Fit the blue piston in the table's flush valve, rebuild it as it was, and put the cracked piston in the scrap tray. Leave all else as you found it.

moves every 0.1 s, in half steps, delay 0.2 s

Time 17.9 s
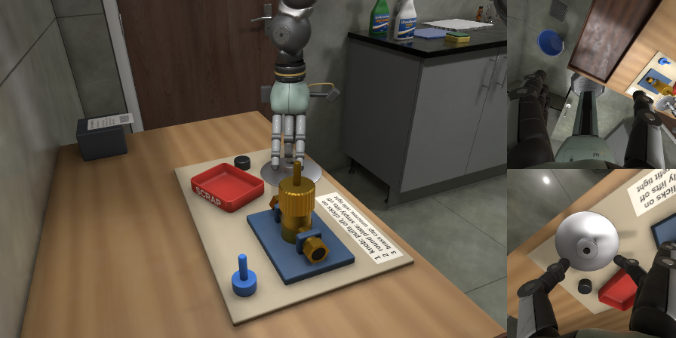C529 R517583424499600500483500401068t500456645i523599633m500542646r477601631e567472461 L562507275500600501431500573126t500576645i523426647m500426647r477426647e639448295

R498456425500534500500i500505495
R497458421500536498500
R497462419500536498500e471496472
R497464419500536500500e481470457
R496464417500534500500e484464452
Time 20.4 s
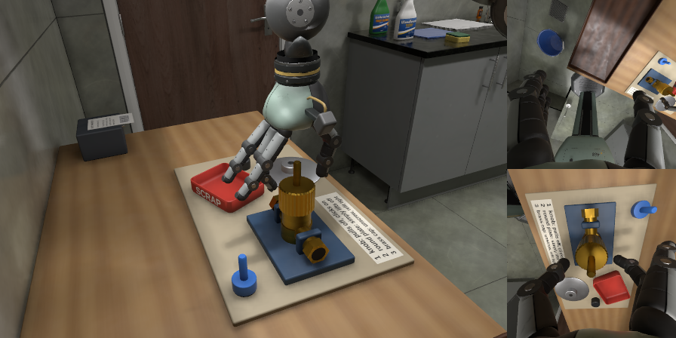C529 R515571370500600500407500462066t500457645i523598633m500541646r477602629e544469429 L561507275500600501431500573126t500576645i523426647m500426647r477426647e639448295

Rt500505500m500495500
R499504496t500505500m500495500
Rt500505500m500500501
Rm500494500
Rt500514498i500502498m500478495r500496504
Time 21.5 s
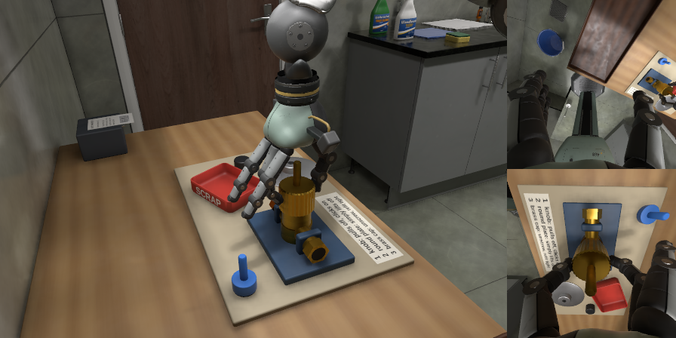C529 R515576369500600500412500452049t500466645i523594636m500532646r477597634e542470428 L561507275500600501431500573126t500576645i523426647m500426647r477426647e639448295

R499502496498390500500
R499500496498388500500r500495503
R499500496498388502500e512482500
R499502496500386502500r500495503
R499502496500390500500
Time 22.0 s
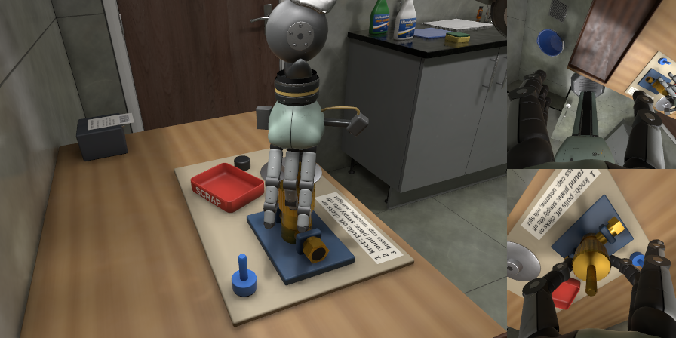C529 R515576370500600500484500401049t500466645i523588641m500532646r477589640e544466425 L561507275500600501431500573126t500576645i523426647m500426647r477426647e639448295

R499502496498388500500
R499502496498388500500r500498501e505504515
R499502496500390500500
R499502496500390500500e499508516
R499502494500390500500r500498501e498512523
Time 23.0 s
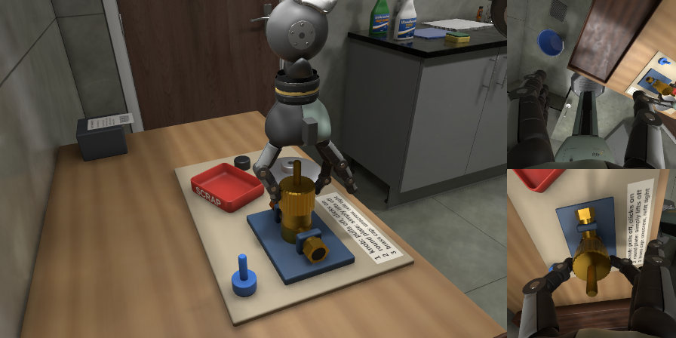C529 R515576370500600499593500536049t500466644i523587641m500532646r477582644e546462422 L561507275500600501431500573126t500576645i523426647m500426647r477426647e639448295

R501502496500386500500
R499502496500388500500e497512521
R499502496500388500500
R499502496498388500500e502502514
R501502496498390500500e499508518
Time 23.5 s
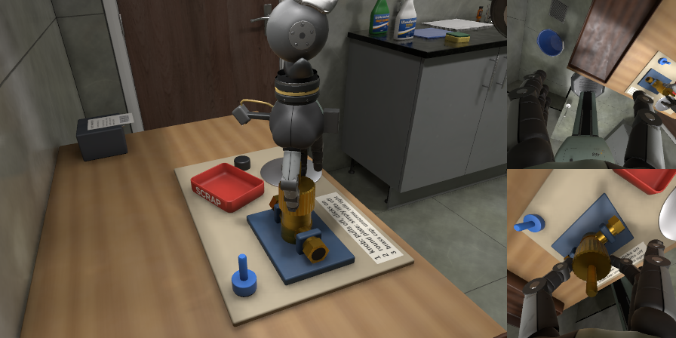C529 R515576370500600500517500599049t500466644i523587641m500533646r477582644e546462422 L561507275500600501431500573126t500576645i523426647m500426647r477426647e639448295

R499502496500388500500t500521495i500501499m500468490r500499500
R499502496500388500500t500507499i500501500m500488498
R499502496500398500500t500499500m500500501r500501500
R499502496500436500500i500501499m500501500r500501500
R499502496500476500500t500499500
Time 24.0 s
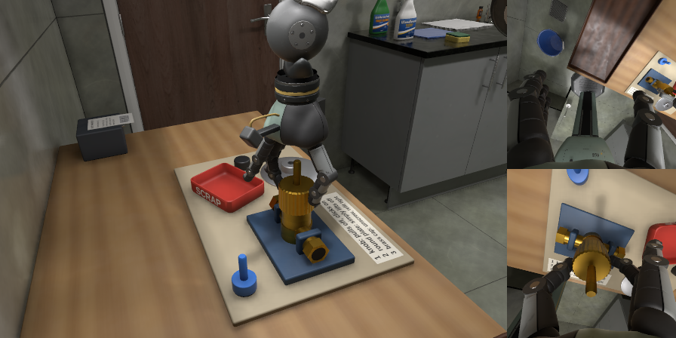C529 R515576370500600500423500564050t500466645i523586642m500533646r477581644e547460420 L561507275500600501431500573126t500576645i523426647m500426647r477426647e639448295

Rm500500499
Rt500497500m500502500
Rt500493500i500504498m500506500r500507496
R499502496500518500500t500492500i500510493r500511493
R499502496500560500500t500496500i500511492m500504500r500511493
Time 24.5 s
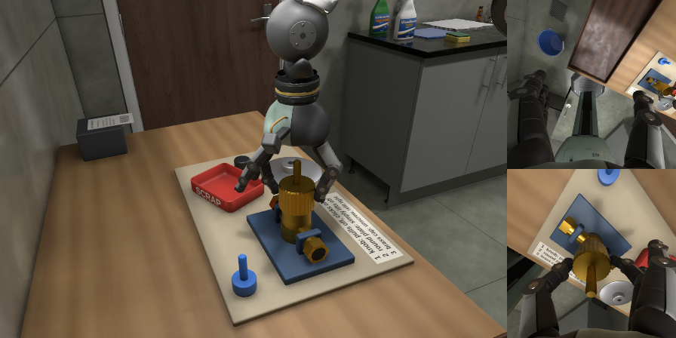C529 R515576370500600500408500539054t500463645i523587641m500535646r477582644e548458418 L561507275500600501431500573126t500576645i523426647m500426647r477426647e639448295

R499502496500594500500r500510493
R500502498502608500500i500507494r500510492
R500502498502612500500r500509493
R499502496502612500500i500504497e490532536
R501502496502610500500
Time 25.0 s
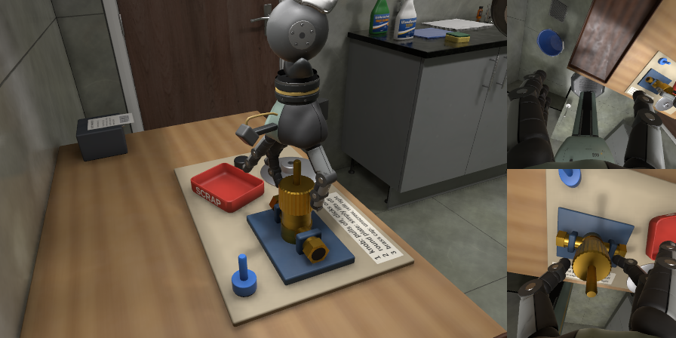C529 R515576370500600500447500584065t500458645i523599633m500540647r477596635e546461422 L561507275500600501431500573126t500576645i523426647m500426647r477426647e639448295

R501502496502610500500i500501499
R499502496502612500500
R499502496500610500500i500502498
R500500498500610500500
R500500498502612500500
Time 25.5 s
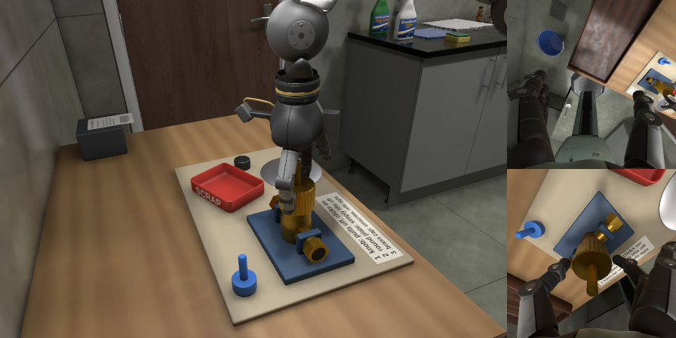C529 R515576369500600500547500588065t500458645i523601631m500540647r477602630e543467426 L561507275500600501431500573126t500576645i523426647m500426647r477426647e639448295

R499502496502610500500
R499502494502610500500
R499502496502610500500
R499502496502612500500
R499502496500612500500
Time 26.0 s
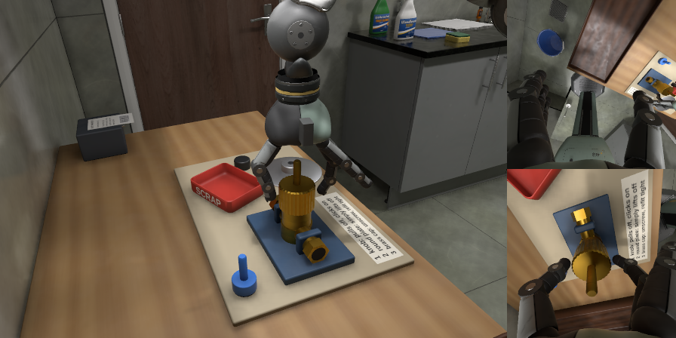C529 R515576369500600500600500505065t500458645i523601631m500540647r477602630e541472429 L561507275500600501431500573126t500576645i523426647m500426647r477426647e639448295

R500502498500610500500
R500502498502610500500
R499502496502612500500
R499500496502612500500e496530525
R499500496500612500500
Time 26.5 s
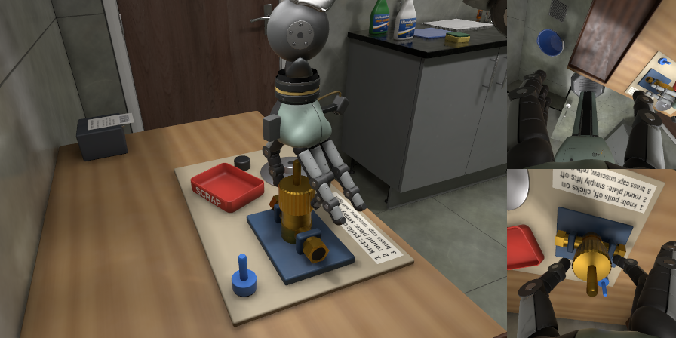C529 R515576370500600500555500416065t500458645i523601631m500540647r477602630e540476431 L561507275500600501431500573126t500576645i523426647m500426647r477426647e639448295

R499502496500612500500t500503500i500502498m500497500e501516520
R499502496502610500500t500505500m500495500e504502513
R499500496502612500500
R501502496500610500500t500505500m500495500
R499502496500592500500t500505500m500495500
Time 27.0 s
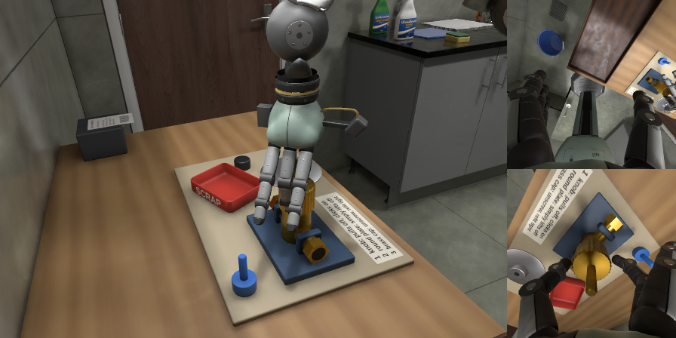C529 R515576370500600500454500411061t500459645i523600631m500538647r477602630e539478431 L561507275500600501431500573126t500576645i523426647m500426647r477426647e639448295

R499502496500552500500t500505500m500495500
Rt500500501m500495500
R499500496500502500500t500503500m500495499
Rt500514497i500500499m500479494r500498502
R499502496500482500500t500525493i500497502m500465487r500495504
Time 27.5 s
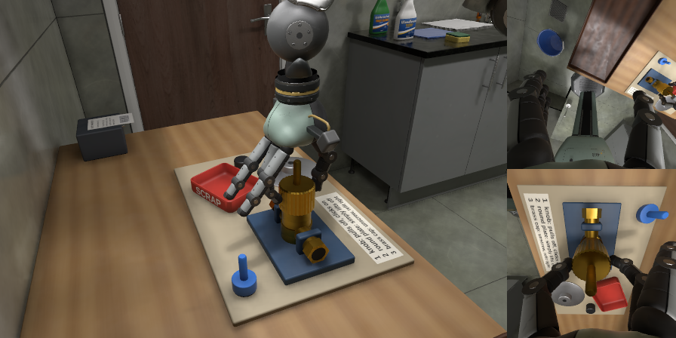C529 R515576370500600500410500456052t500464645i523600631m500534647r477602630e539480432 L561507275500600501431500573126t500576645i523426647m500426647r477426647e639448295

R501502496500440500500t500528491i500494505m500461484r500493506
R501500496500404500500t500529491i500495504m500460484r500494505
R499500496500392500500t500528491i500496503r500494505
R499500496500388500500i500497502r500493505
R499500496500388500500i500497502
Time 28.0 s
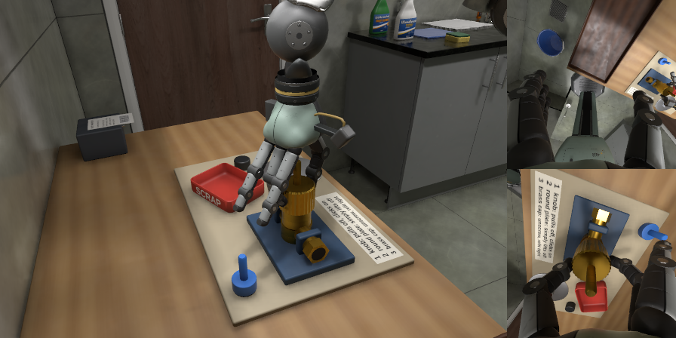C529 R515576369500600500434500425048t500466645i523593637m500532646r477597634e539478432 L561507275500600501431500573126t500576645i523426647m500426647r477426647e639448295

R499500496498390500500
R499500496498388500500i500498501r500497502
R499500496500388502500i500498501r500496502
R499500496500388502500i500497502
R499500496500390500500i500496502r500497502
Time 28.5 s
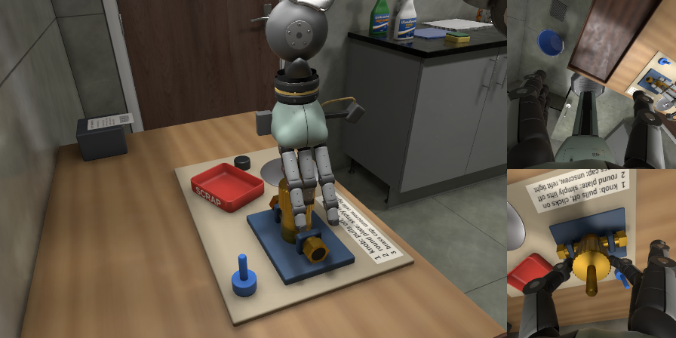C529 R515576370500600500532499405048t500466644i523589640m500532646r477589640e541474430 L561507275500600501431500573126t500576645i523426647m500426647r477426647e639448295

R499500496500388500500r500496502
R499500496498388500500
R499500496498390500500i500497501r500498501
R499500496500390500500i500497502r500498501
R499500496500388500500i500496502r500498501
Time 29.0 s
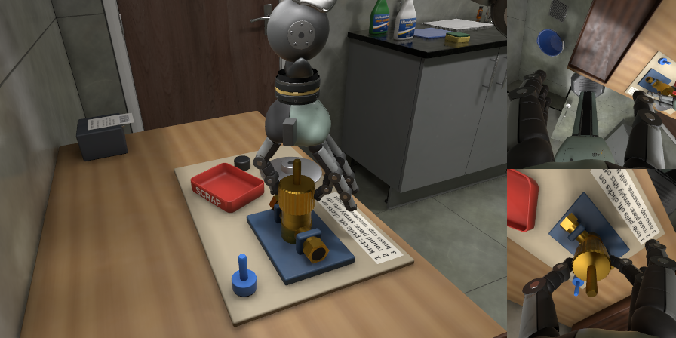C529 R515576370500600500598500480048t500466644i523584643m500532646r477583643e543469427 L561507275500600501431500573126t500576645i523426647m500426647r477426647e639448295

R499500496500388500500
R499500496498388500500i500499500
R499500496498388500500i500499500r500499500
R499500496500390502500
R499500496500390502500i500498501r500498500e509490503
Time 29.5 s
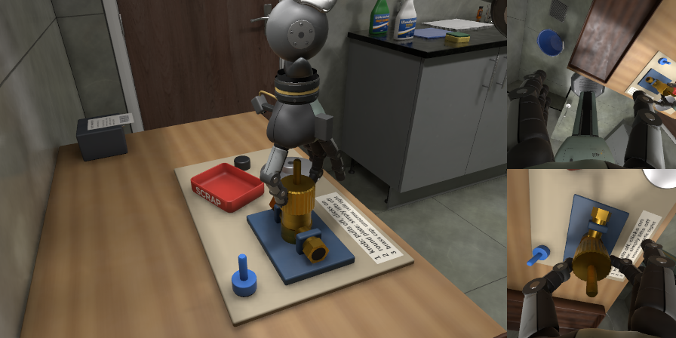C529 R515576370500600500566500575048t500466644i523580645m500532646r477581644e545464424 L561507275500600501431500573126t500576645i523426647m500426647r477426647e639448295

R499500496498388500500e501508518
R499500496498390500500e499510520
R499500496498388500500
R499502496500390500500t500517496m500474493e501508516
R499500496500388500500t500503500m500495500
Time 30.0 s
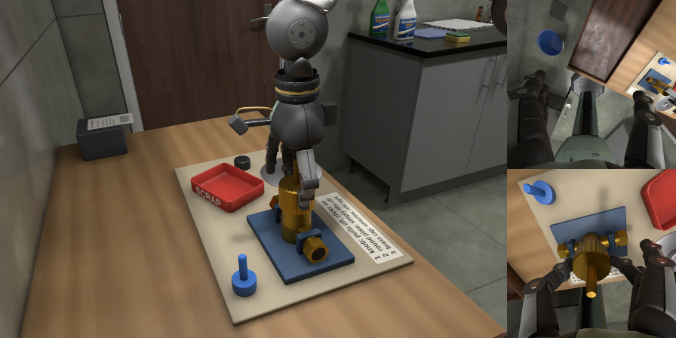C529 R515576370500600500469500595048t500466644i523578645m500532646r477578644e546461422 L561507275500600501431500573126t500576645i523426647m500426647r477426647e639448295

R499500496498406500500t500499500m500500501
R499502496498450500500m500501500
R499502496500484500500t500500499
Rt500499499m500500499
Rt500496500m500503500
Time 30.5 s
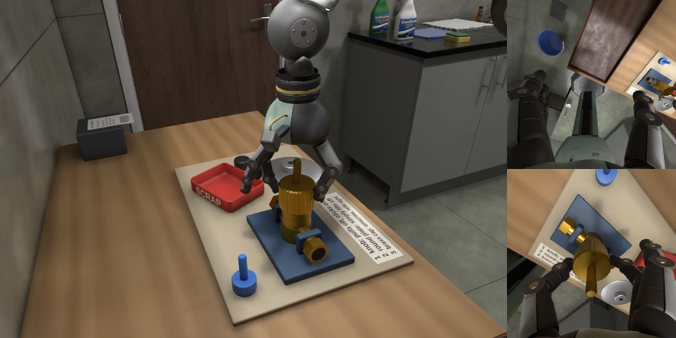C529 R515575370500600500408500540053t500464645i523578645m500534647r477578644e547460421 L561507275500600501431500573126t500576645i523426647m500426647r477426647e639448295

Rt500493500i500511494m500507499r500510495
R501502496500530498500i500518489m500506500r500516491
R501502496500574498500t500496500i500519488
R499502496502602500500i500514490m500501500r500514490
R499502496502608500500i500509493r500510492
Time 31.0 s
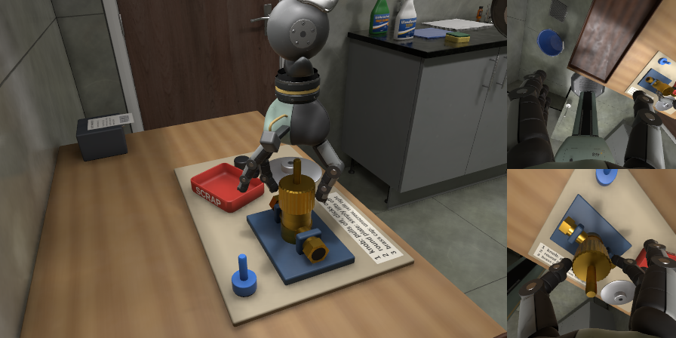C529 R515575369500600500411500546063t500459644i523586641m500540646r477586641e547460421 L561507275500600501431500573126t500576645i523426647m500426647r477426647e639448295

R499502496502612500500r500507495
R500502498502612500500i500504497
R500502498502612500500r500502498
R499502496502610500500r500501499
R499502496500612500500
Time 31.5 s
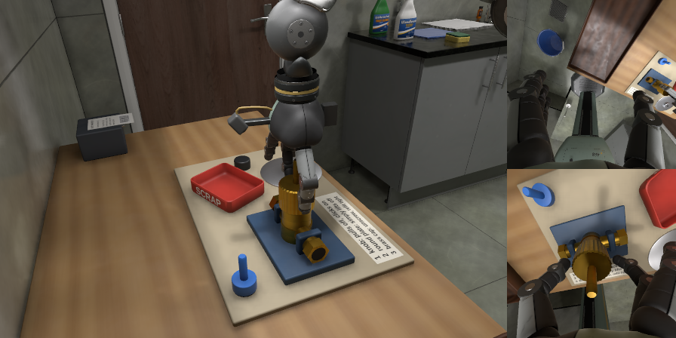C529 R515575370500600500482500598065t500458644i523601631m500541646r477601630e544465425 L561507275500600501431500573126t500576645i523426647m500426647r477426647e639448295

R499502496502612500500
R499500496502610500500
R499500496502612500500
R501502496502612500500e493532530
R501502496502614500500
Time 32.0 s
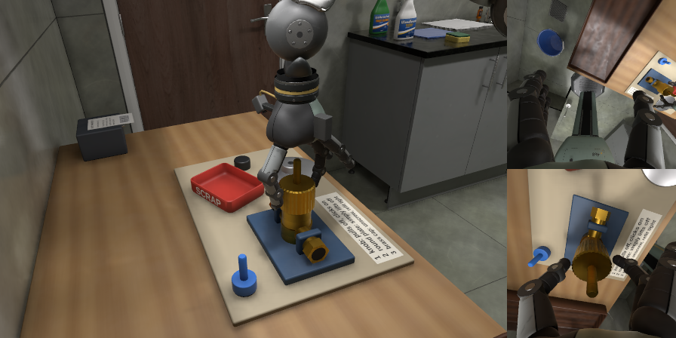C529 R515575370500600500582500557065t500458644i523603629m500541646r477602629e542470428 L561507275500600501431500573126t500576645i523426647m500426647r477426647e639448295

R499502496502612500500
R497502496502610500500
R499502496502610500500
R500502498500612500500
R500500498500612500500
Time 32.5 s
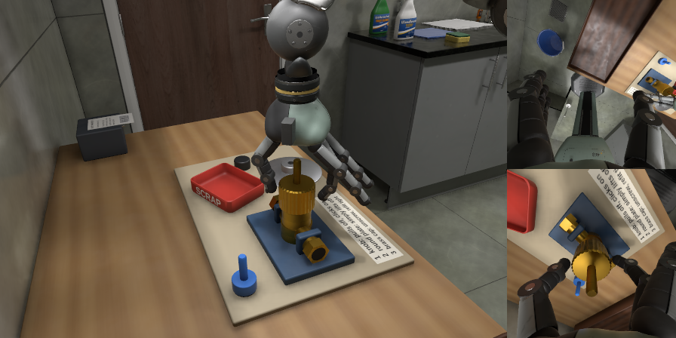C529 R515575369500600500591500458065t500458644i523603629m500541646r477602629e540475430 L561507275500600501431500573126t500576645i523426647m500426647r477426647e639448295

R499500496502610500500
R499502496502612500500
R499502496502612500500t500501500e503508516
R499502496502610500500t500504500m500496500
R499500496500610500500t500505500m500495500
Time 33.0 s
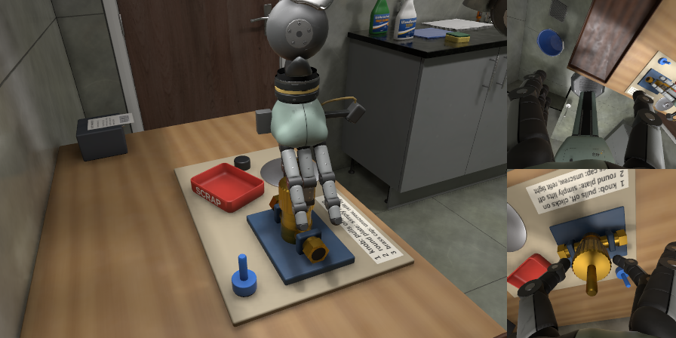C529 R515575370500600500509500400065t500458644i523603629m500541646r477602629e539478432 L561507275500600501431500573126t500576645i523426647m500426647r477426647e639448295

R501502496500612500500m500495500
R500502498502612500500t500505500m500495500
R499502496502584500500t500505500m500495500
R499500496500536500500m500495500
R499500496500508500500t500500501m500499500
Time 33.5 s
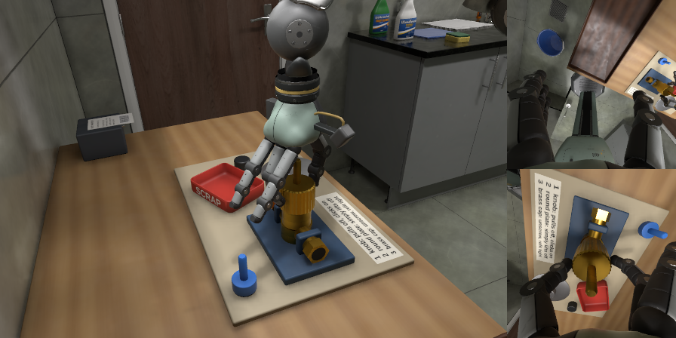C529 R515575370500600500418500442056t500462644i523603629m500536646r477602629e539479432 L561507275500600501431500573126t500576645i523426647m500426647r477426647e639448295

R499502496t500511498i500498502m500483496r500497503
Rt500521495i500495504m500469490r500495505
R501502496500470500500t500528492i500492506m500461485r500494505e510492511
R501500496500426500500i500493505r500494505
R501500496500398500500t500528491i500494505m500460484r500494505
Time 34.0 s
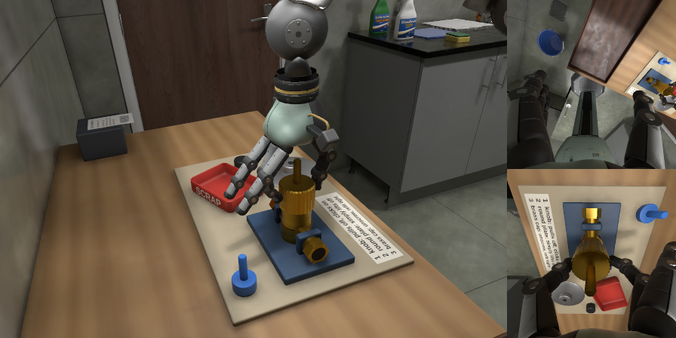C529 R515575370500600500410500456050t500465645i523601631m500532646r477601631e539480432 L561507275500600501431500573126t500576645i523426647m500426647r477426647e639448295

R499500496498388500500i500493504r500493505
R499500496498390500500i500493504r500493505
R499500496500388500500i500493504
R499500496500388502500t500527492i500493504r500495503
R499500496498388500500e507500515
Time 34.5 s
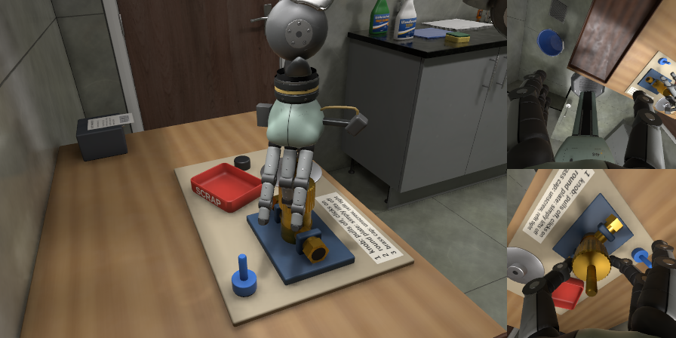C529 R515575370500600500476500403048t500466644i523589639m500532646r477591639e541474430 L561507275500600501431500573126t500576645i523426647m500426647r477426647e639448295

R501500496498390500500i500493504r500497502
R499500496500388500500i500494503r500497502
R499500496500386500500
R501502496498388500500r500499500
R501500496498390500500
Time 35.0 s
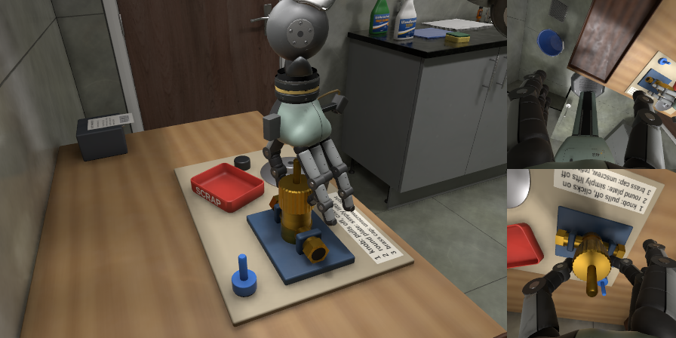C529 R515575370500600500572500431049t500466644i523580644m500532646r477586642e542470428 L561507275500600501431500573126t500576645i523426647m500426647r477426647e639448295

R499500496500390500500
R499502496500390500500r500497501
R499502496500390500500
R499500496500388500500r500495502
R499502496498388500500r500495502
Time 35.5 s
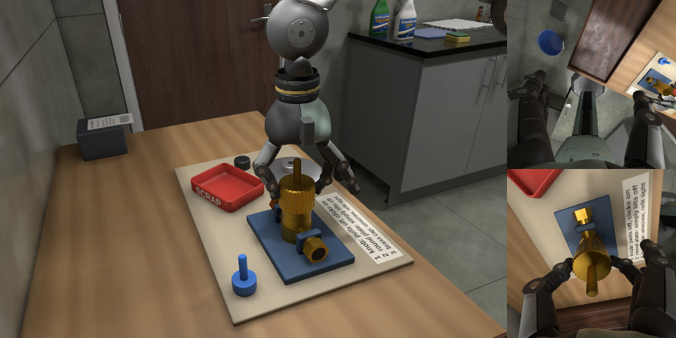C529 R515575370500600500596500527048t500466644i523578645m500532646r477584642e544465425 L561507275500600501431500573126t500576645i523426647m500426647r477426647e639448295

R499502496498390500500
R499500496500390500500e507496507
R499502496500388500500e504502510
R499502496500388500500e499510520
R499500496498388500500
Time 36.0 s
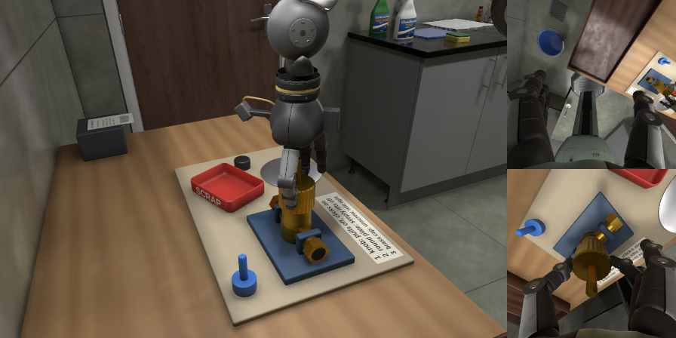C529 R515575370500600500524500597048t500466644i523578645m500532646r477578645e546461422 L562507275500600501431500573126t500576645i523426647m500426647r477426647e639448295

R499502496498390500500t500525492m500461485e497510521
R499502496500390500500t500513497m500480495e497510519
R499502496500388500500t500499500m500500501
R499502494498416500500
R499502496498460500500m500501500
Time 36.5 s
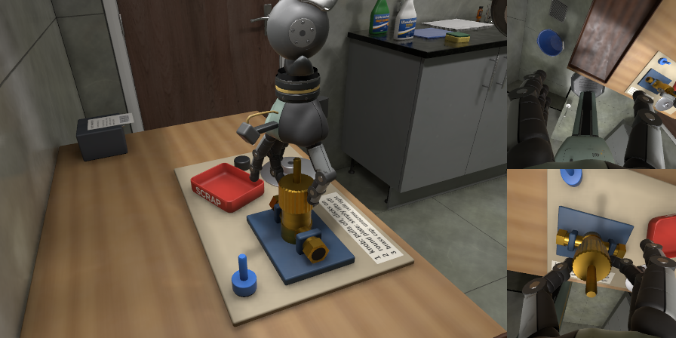C529 R515575370500600500429500570049t500466644i523578645m500533646r477578645e546461422 L561507275500600501431500573126t500576645i523426647m500426647r477426647e639448295

R499502496t500499500
Rm500500499
Rt500495500i500503499m500504500r500503499
Rt500493500i500513493m500506500r500512493
Ri500516491r500514492
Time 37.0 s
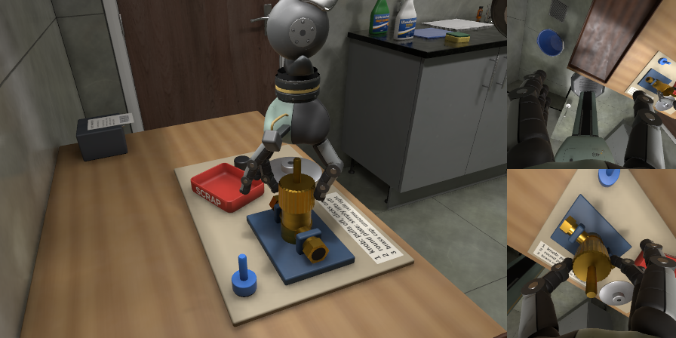C529 R515575369500600499408500538055t500463644i523578645m500536646r477578645e547460421 L561507275500600501431500573126t500576645i523426647m500426647r477426647e639448295

R499502496502514500500t500497500i500516489m500503500r500514492
R499502496502556500500i500512491m500501500r500511493
R499502496500594500500i500509493r500509494
R500502498500610500500r500508494
R500500498502610500500r500506495
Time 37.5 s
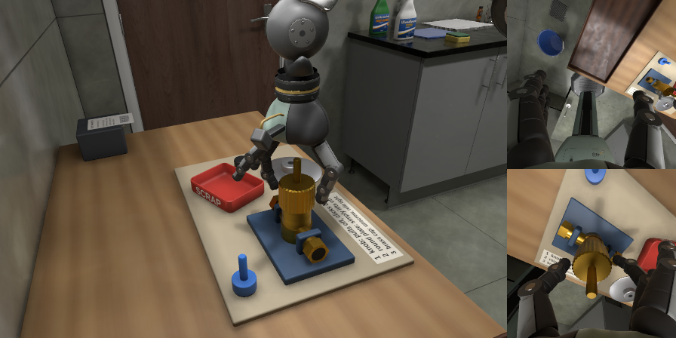C529 R515575369500600500422500563065t500458644i523598633m500541646r477595635e546461421 L561507275500600501431500573126t500576645i523426647m500426647r477426647e639448295

R499500496502610500500i500501499
R501502496502612500500
R501502496502610500500r500503498
R499502496502612500500
R499502496502612500500i500502498r500502498
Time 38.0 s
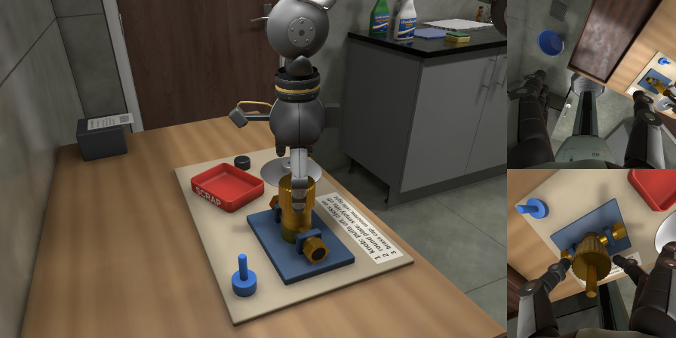C529 R515575370500600500515500599065t500458644i523601630m500541646r477600632e544466426 L561507275500600501431500573126t500576645i523426647m500426647r477426647e639448295

R499502496500610500500
R499502496500610500500
R500502498502612500500
R500502498502610500500
R499500496502612500500t500503500i500502498m500497500
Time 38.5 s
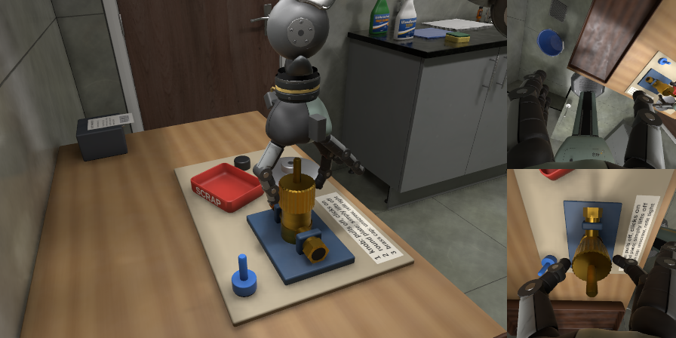C529 R515575369500600500593500537065t500458644i523601631m500541646r477603629e542471429 L561507275500600501431500573126t500576645i523426647m500426647r477426647e639448295

R499500496502612500500t500505500m500495500
R499502496500612500500e494532527
R499502496500612500500t500505500m500495500
R499502496500598500500t500505500m500495500
R499502496502556500500m500495500
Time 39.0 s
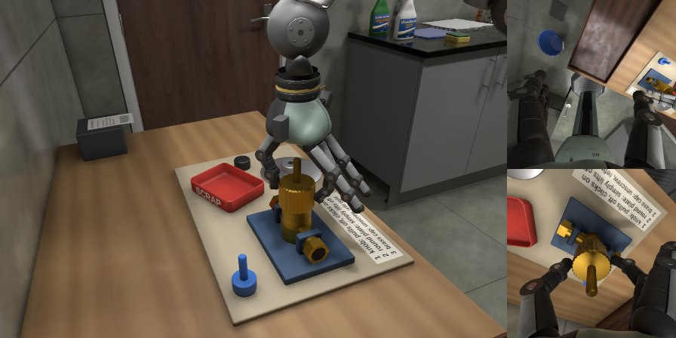C529 R515575369500600500579500439057t500462644i523600631m500537646r477603629e540475431 L561507275500600501431500573126t500576645i523426647m500426647r477426647e639448295

R499502496502504500500t500504500m500500501
R499500496500446500500t500506499i500502498m500490498r500499501
R499500496498406500500t500516497i500499501m500474493r500494505
R499500496498392500500t500526493i500496503m500460485
R499500496500390500500t500526492i500494505m500460484r500494505e506498511
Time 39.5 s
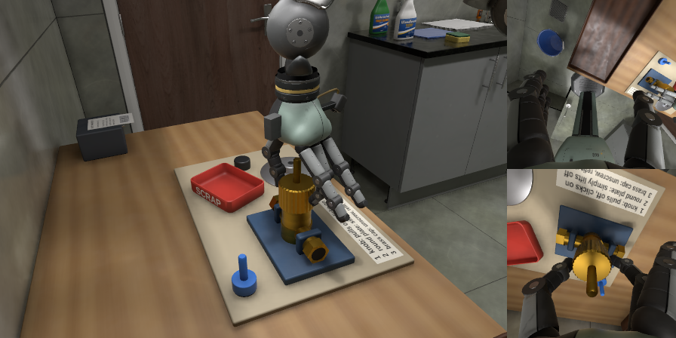C529 R515575370500600500574500433051t500465645i523600632m500534647r477602629e540476431 L561507275500600501431500573126t500576645i523426647m500426647r477426647e639448295

R499500496500388500500t500528491i500493505m500459483r500494505
R499500496500388500500i500494505r500494505
R499500496500388500500i500494504r500493505
R499500496498390500500i500494504r500494504
R499498496498388500500
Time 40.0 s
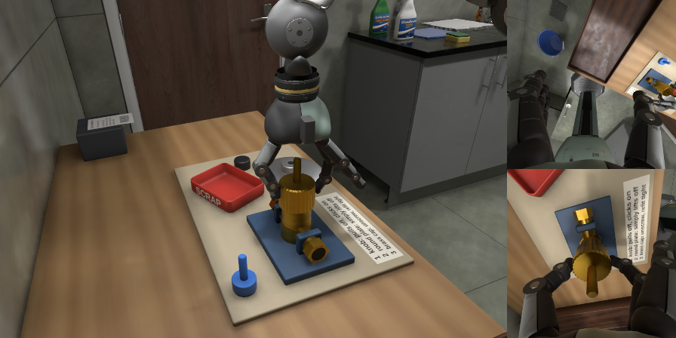C529 R515575370500600500596500529048t500466644i523592638m500532646r477593637e541472429 L561507275500600501431500573126t500576645i523426647m500426647r477426647e639448295

R499498496500390502500i500496502r500496502
R499498496500388502500
R499498496498388500500i500497501r500496502
R499498496498388500500i500496502r500495502
R499498496498386500500i500495502r500495502e511492506
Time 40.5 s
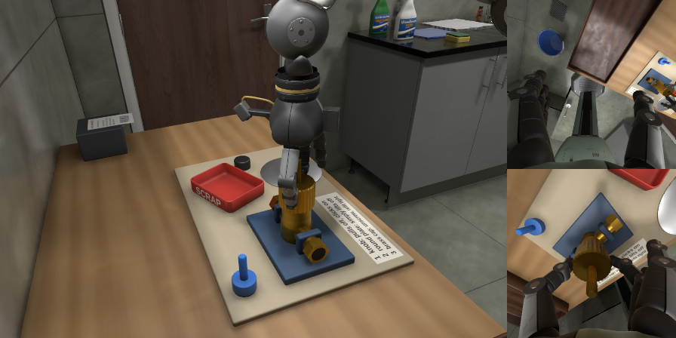C529 R515575370500600500523500597048t500466644i523585642m500532646r477586641e543467426 L561507275500600501431500573126t500576645i523426647m500426647r477426647e639448295

R499498496498388500500i500495502r500495502
R499498496498390500500i500496502r500496502
R501498496500388502500
R501500496500402500500
R499500496500446500500
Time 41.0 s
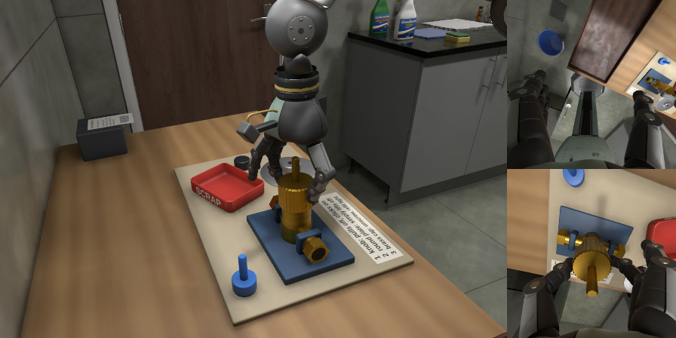C529 R515575370500600500427500568048t500466644i523579645m500532646r477579644e546462423 L561507275500600501431500573126t500576645i523426647m500426647r477426647e639448295

R499500496500484500500
hold
R499500496500500500500
hold
R499498496
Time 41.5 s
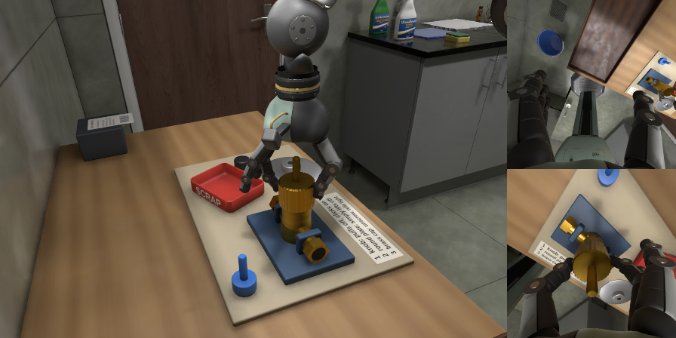C529 R515574370500600500408500539048t500467644i523578645m500532646r477578645e547459421 L561507275500600501431500573126t500576645i523426647m500426647r477426647e639448295

R500486498
R500474498
R501462496
R504456497500504500500
R509462503500518500500
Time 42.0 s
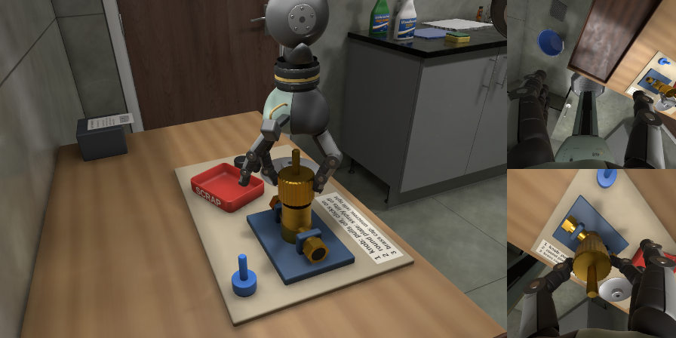C529 R515570370500600500408500539048t500467644i523578645m500532646r477578645e549458422 L561507275500600501431500573126t500576645i523426647m500426647r477426647e639448295

R518478509500528500500
R534498521502534500500
R547516529502534498500
R552530532500534500500
R552538532500534500500
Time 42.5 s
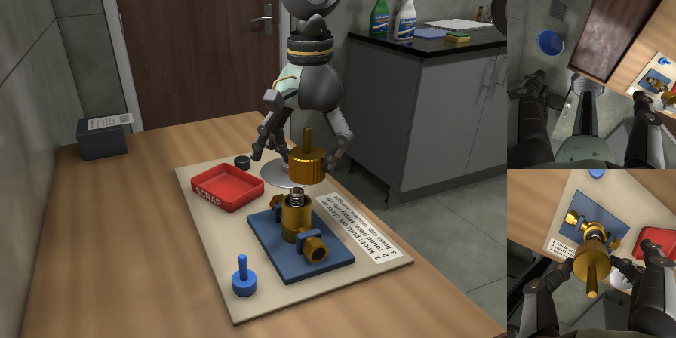C529 R520565374500600500418500558048t500467644i523578645m500532646r477578645e554456427 L561507275500600501431500573126t500576645i523426647m500426647r477426647e639448295

R549548528502534500500
R540558522502534500500
R531566517502534500500
R522568512500534498500
R515564508500534500500
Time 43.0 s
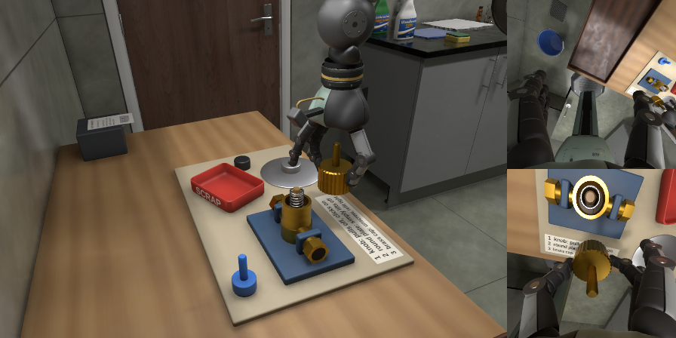C529 R533577382500600500441500581048t500467644i523578645m500532646r477578645e553463438 L562507275500600501431500573126t500576645i523426647m500426647r477426647e639448295

R508556501502532500500
R506544497502532500500
R501532496500530500500
R501522496500518500500
R499514496
